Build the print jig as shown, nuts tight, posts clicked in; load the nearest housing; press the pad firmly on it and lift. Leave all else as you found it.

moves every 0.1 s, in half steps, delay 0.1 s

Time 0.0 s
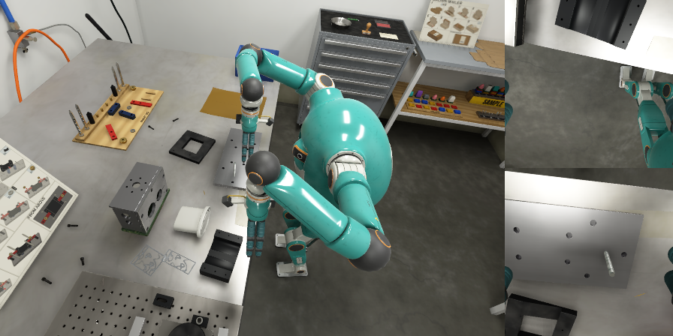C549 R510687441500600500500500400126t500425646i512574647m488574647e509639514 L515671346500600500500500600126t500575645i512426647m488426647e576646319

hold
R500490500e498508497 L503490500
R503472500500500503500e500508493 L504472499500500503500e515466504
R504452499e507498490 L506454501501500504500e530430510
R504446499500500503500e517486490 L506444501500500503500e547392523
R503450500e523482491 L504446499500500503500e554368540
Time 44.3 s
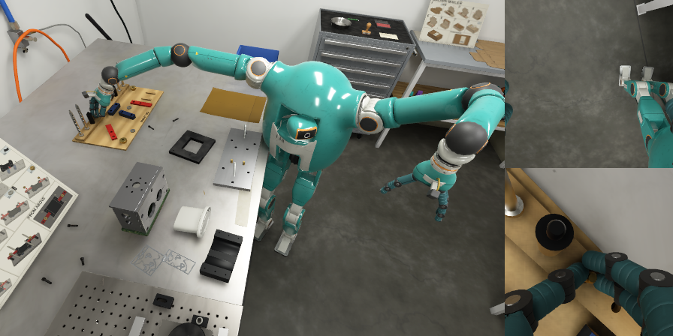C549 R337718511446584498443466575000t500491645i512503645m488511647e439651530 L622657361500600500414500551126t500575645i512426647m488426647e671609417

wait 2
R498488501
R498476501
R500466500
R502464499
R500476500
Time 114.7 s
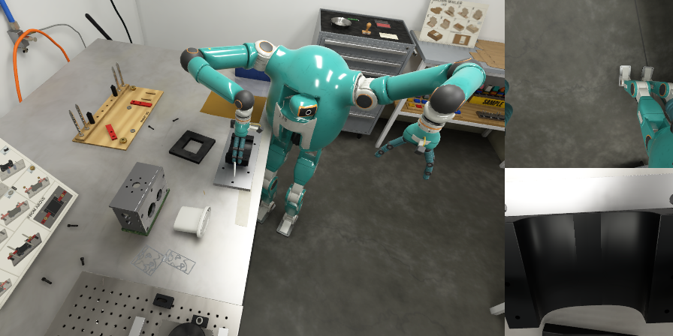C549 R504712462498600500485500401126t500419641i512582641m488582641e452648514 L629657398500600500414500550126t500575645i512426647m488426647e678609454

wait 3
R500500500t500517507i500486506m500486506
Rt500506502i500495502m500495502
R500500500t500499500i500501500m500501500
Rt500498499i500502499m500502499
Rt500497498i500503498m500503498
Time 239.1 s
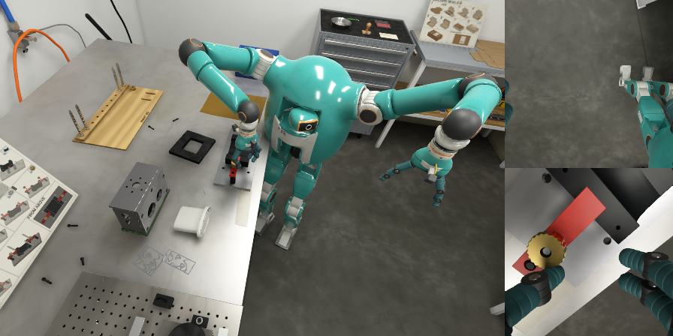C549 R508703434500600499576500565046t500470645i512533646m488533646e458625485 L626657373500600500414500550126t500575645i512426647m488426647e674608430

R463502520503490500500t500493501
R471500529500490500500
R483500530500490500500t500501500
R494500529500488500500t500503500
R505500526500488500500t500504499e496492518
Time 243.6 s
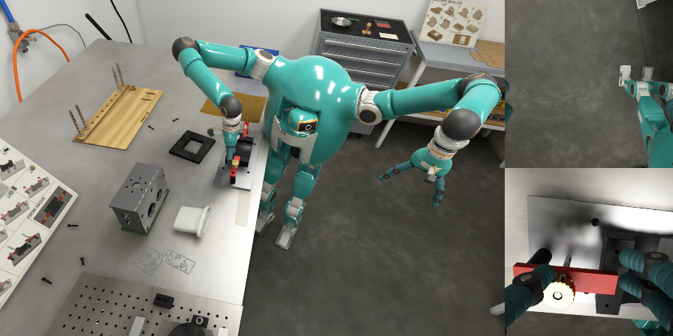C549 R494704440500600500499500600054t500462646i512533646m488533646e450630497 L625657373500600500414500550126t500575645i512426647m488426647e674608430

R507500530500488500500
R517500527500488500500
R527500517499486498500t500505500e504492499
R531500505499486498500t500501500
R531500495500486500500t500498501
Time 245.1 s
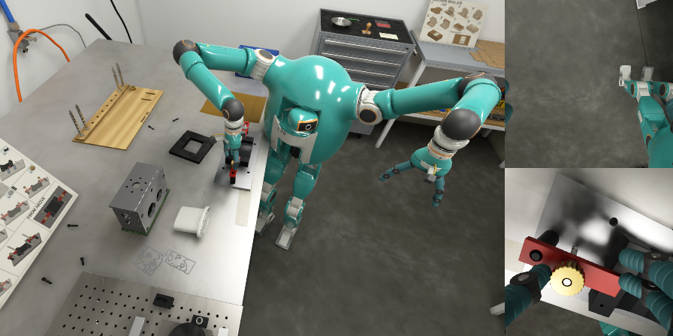C549 R495704437500600500467500594057t500459646i512533646m488533646e451631494 L625657373500600500414500550126t500575645i512426647m488426647e674608430

R476500518498490501500t500505500
R485500523500488500500t500506499
R496500528502488499500t500507499
R507500530502488499500t500508499
R521500529502486499500t500508499
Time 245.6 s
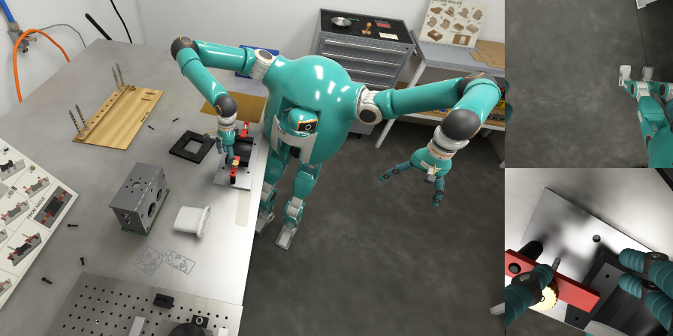C549 R490704441500600500458500591053t500463646i512533646m488533646e448631501 L625657373500600500414500550126t500575645i512426647m488426647e674608430

R534500522502484499500
R534500510500486500500e506492488
R531500495500486500500t500497501e509494478
R525500487500488500500t500495501e511498475
R518500477500488500500t500493501e510500473
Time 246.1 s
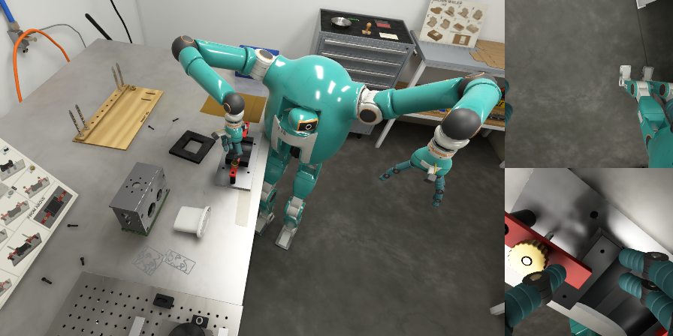C549 R497704445500600500447500585043t500473644i512533646m488533646e449630500 L625657373500600500414500550126t500575645i512426647m488426647e674608430

R510500470500488500500t500491501
R498500464500490500500t500490502
R487500462497490500500t500490502
R472502466498490501500t500493501
R468502476500490500500t500498500
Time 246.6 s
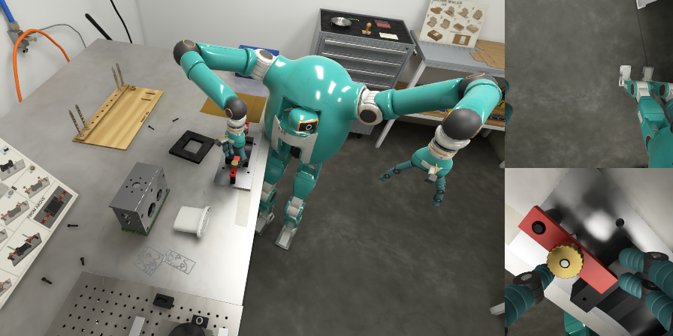C549 R498704437500600500438500578055t500461646i512533646m488533646e451631494 L625657373500600500414500550126t500575645i512426647m488426647e674608430

R469500488500490500500t500501500
R469498498498490501500t500503499
R473500510t500505499
R480502520500498500500t500506499
R489502525t500507499
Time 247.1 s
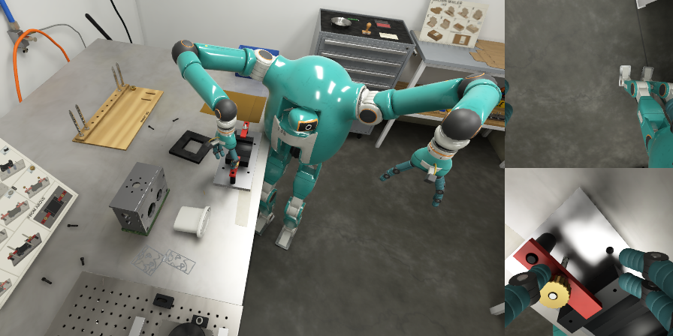C549 R489704436500600499432500574057t500459646i512533646m488533646e449632497 L625657373500600500414500550126t500575645i512426647m488426647e674608430

R499500533t500508499
R513500535t500508499
R526500533t500506500
R533500521t500501501
R533500511t500498501
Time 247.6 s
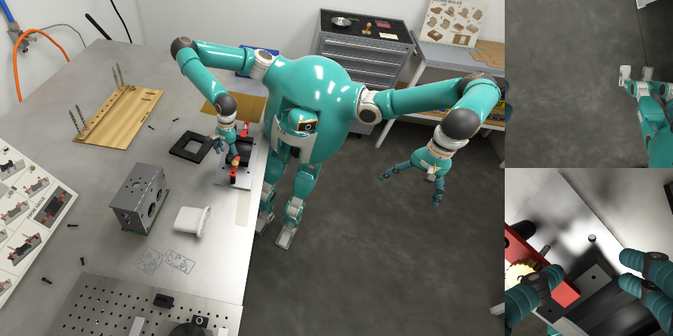C549 R490704443500600500432500574045t500471645i512533646m488533646e447632502 L625657373500600499414500551126t500575645i512426647m488426647e674608430

R520500503t500496501
Rt500494501
Rt500493501
Rt500492501
Rt500489501i500502500m500502500
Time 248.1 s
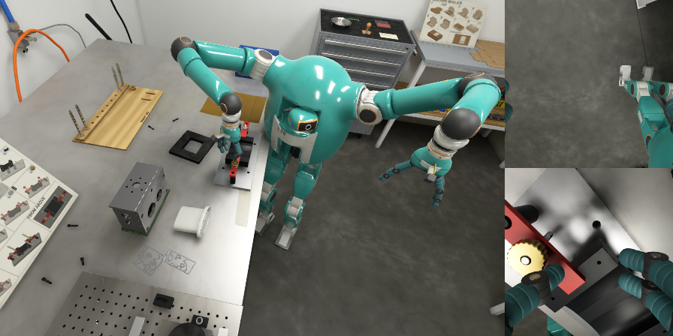C549 R494704444500600500432500573046t500470645i512533646m488533646e448632501 L625657373500600499414500550126t500575645i512426647m488426647e674608430

Rt500487501i500503500m500503500
Rt500486500
Rt500486500
R502500493t500486500
Rt500487501
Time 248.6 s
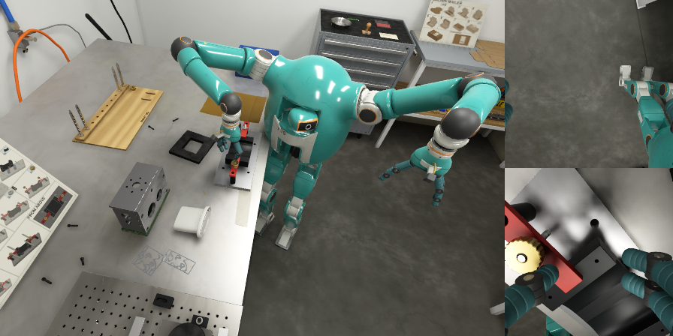C549 R494705445500600500432500573053t500465645i512535646m488536646e448632501 L625657373500600499414500551126t500575645i512426647m488426647e674608430

R503496490t500487501
R503478490t500487501e506482501
R500458490
R498446491t500490500
R499450496t500499500
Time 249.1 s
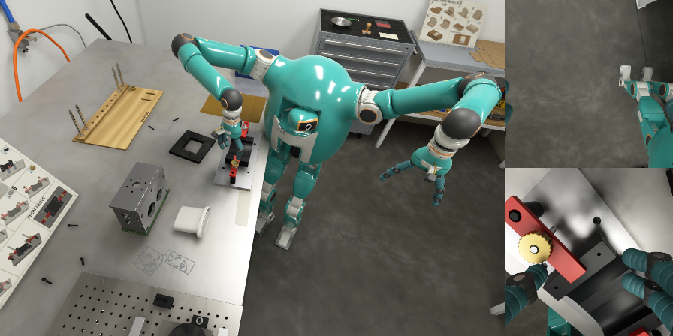C549 R494699444500600500431500573065t500454646i512536646m488536646e449629502 L625657373500600499414500550126t500575645i512426647m488426647e674608430

R500470500500500500500t500508500
Rt500510499
R500498500
Rt500504500
B499500500
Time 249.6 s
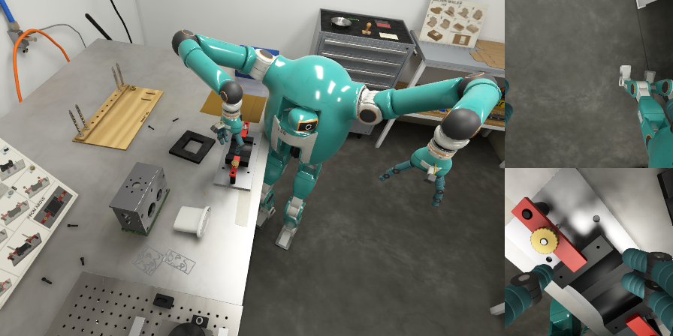C549 R494693444500600500432500573057t500462645i512536646m488536646e449626503 L625657373500600500414500550126t500575645i512426647m488426647e674608430

B493497500
B481493500
B467488500
B456483500
B449480501
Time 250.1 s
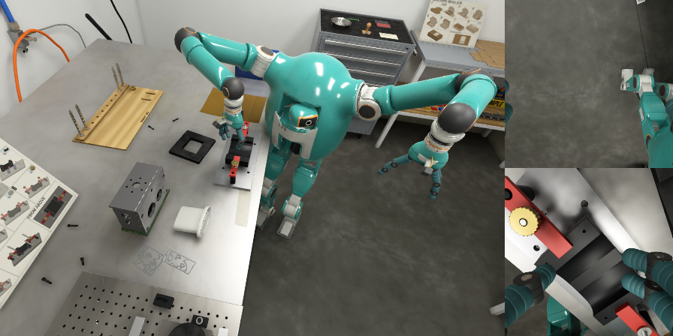C549 R496693454500600500432500573056t500463646i512536646m488536646e451626511 L627658383500600500414500550126t500575645i512426647m488426647e675608438

B446478501
B446479500
B449481500
B456483500
B467487500
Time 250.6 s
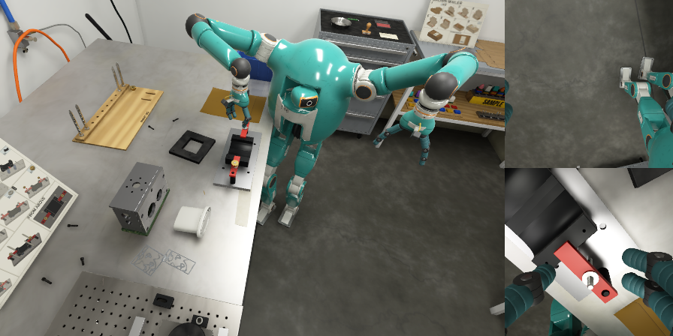C549 R501693485500600500431500573056t500463646i512536646m488536646e455626541 L632657415500600499414500550126t500575645i512426647m488426647e680608468

B480492500
hold
hold
R500502493
hold
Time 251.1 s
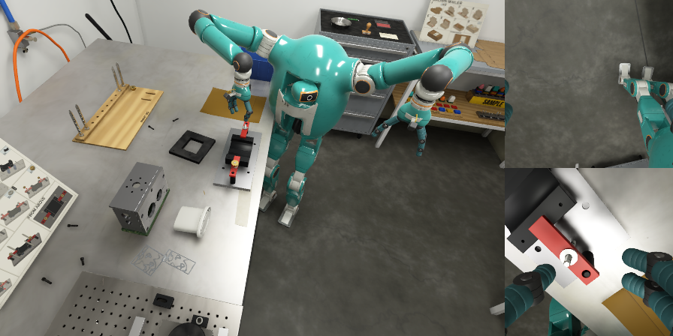C549 R502693492500600500431500573056t500463646i512536646m488536646e457626552 L633657421500600500414500550126t500575645i512426647m488426647e681608479

hold
hold
hold
hold
hold
